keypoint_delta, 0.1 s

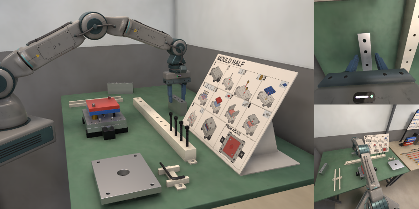R 78 354 1262, 1 100 0, -94 1 -33, 50. Base. Camera 1263, -1 29 96, 100 3 0

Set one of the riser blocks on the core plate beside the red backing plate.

R500500500467499489533499512 B500500500
